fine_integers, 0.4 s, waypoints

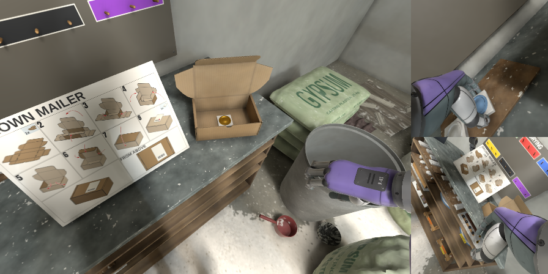R 287 -275 144, 24 -7 -97, 52 85 7, 33, tips 15 23 124, 21 71 125, 4 71 125, -12 71 121. L 436 660 24, 1 0 -100, -95 -30 -1, 51, tips 15 -16 124, 21 -82 125, 4 -82 125, -12 -83 121. Base. Head -2 54. Camera 145 -2 558, 58 -2 -81, -3 -100 0
28738,-27487,14442,8002,27761,-31,3319,1493,2284,12407,2105,7102,12522,398,7104,12539,-1225,7150,12132,43595,66025,2358,-25286,18516,-59,5119,1547,-1621,12422,2110,-8232,12544,388,-8248,12493,-1237,-8273,12133,0,0,0,-286,9470

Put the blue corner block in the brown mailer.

28763,-27455,14457,8010,27773,-63,3305,1505,2259,12409,2102,7108,12520,401,7112,12536,-1222,7156,12129,43980,65604,6764,-25265,18667,-133,3672,1635,-3250,12204,2098,-7352,12470,399,-7697,12409,-1232,-8093,12123,-6,5,1,-292,9462
